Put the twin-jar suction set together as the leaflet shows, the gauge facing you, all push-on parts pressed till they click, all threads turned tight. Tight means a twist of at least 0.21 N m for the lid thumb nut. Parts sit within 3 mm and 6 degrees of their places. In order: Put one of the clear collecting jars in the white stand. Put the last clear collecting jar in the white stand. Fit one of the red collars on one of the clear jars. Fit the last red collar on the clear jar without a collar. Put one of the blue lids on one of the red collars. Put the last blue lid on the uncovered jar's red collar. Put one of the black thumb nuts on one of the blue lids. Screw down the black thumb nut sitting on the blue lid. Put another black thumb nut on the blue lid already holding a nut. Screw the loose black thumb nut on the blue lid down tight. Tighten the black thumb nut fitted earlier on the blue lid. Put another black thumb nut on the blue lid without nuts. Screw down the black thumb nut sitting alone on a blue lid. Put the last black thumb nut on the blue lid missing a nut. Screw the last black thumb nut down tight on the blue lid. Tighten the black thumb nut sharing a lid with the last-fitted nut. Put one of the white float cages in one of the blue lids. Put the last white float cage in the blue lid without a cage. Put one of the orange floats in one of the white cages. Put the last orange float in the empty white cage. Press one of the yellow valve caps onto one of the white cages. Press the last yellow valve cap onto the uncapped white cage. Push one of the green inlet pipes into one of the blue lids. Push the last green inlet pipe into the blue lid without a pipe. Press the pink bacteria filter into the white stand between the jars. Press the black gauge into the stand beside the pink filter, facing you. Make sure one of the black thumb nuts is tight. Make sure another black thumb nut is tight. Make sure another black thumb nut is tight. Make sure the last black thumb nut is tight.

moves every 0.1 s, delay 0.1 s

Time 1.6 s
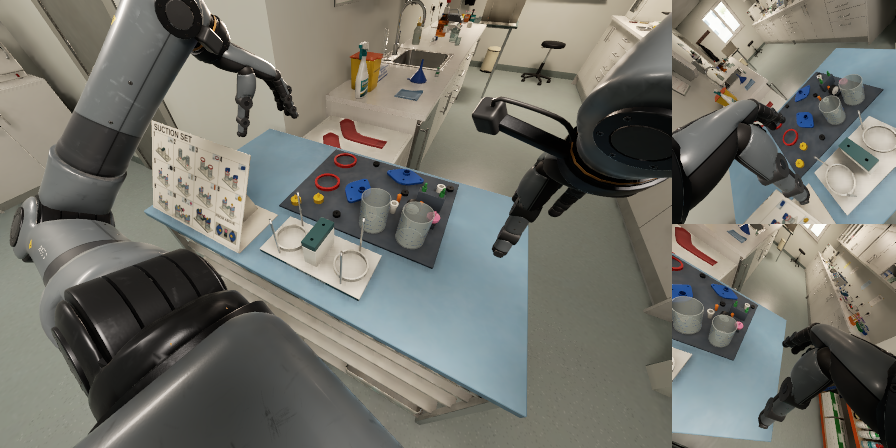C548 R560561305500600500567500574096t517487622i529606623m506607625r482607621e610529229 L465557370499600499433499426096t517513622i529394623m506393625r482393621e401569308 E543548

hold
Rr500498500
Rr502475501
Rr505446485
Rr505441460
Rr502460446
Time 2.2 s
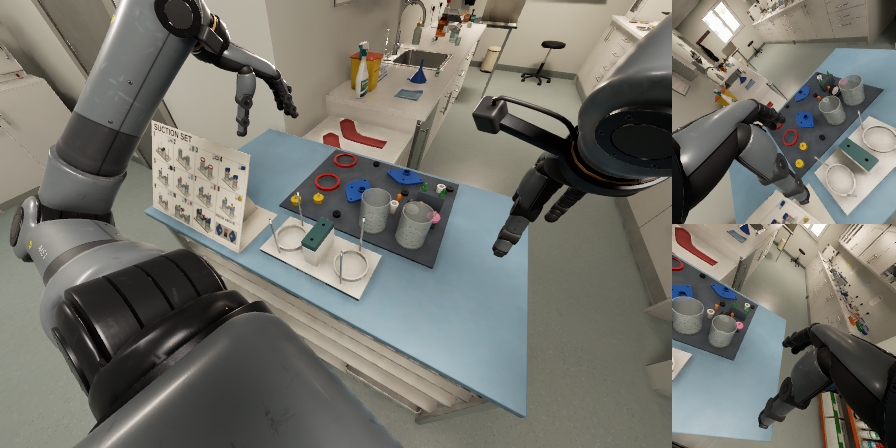C548 R560561305500600500567500574096t517487622i529606623m506607625r484580621e610529229 L465557370499600499433499426096t517513622i529394623m506393625r482393621e401569308 E543548

Rr501485464
hold
Rr500500495
E498500
E484499
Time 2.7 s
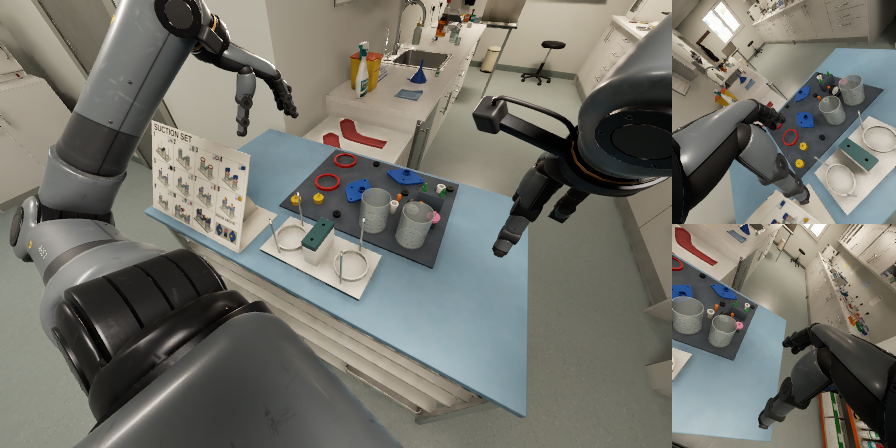C548 R560561305500600500567500574096t517487622i529606623m506607625r487540570e610529229 L465557370499600499433499426096t517513622i529394623m506393625r482393621e401569308 E543548

E458499
E426498
E396497
E371495
E353495
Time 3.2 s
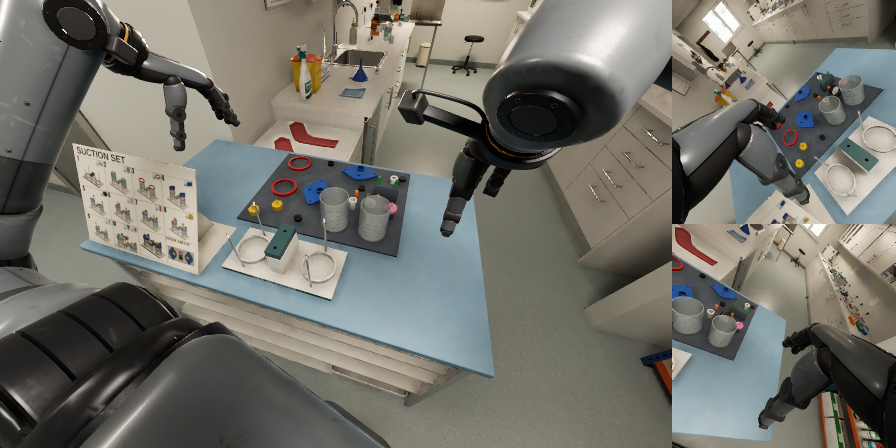C548 R539561318500600500546500589096t517487622i529606623m506607625r487540567e607529257 L430557356500600499454499411096t517513622i529394623m506393625r482393621e384569279 E528547

E345494
E347495
E359495
E379496
E408497
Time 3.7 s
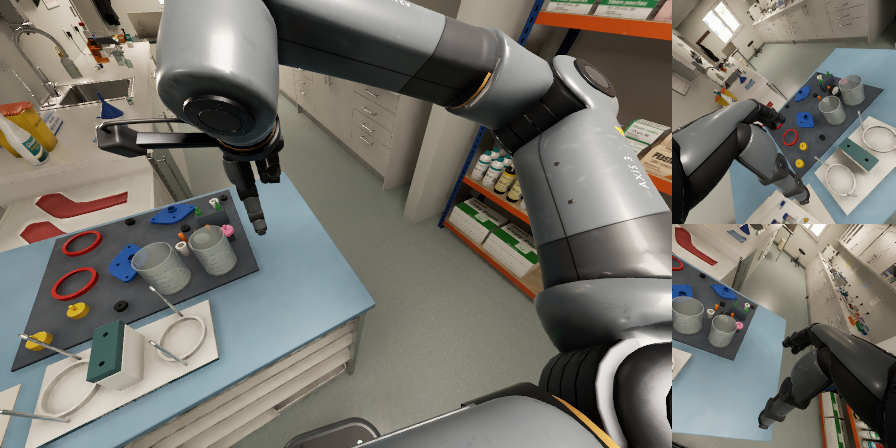C546 R463562319500600500467500595096t517487622i529606623m506607625r487540567e554529326 L360557266500600499532499405096t517513622i529394623m506393625r482393621e384569180 E481546

E441498
hold
hold
hold
hold
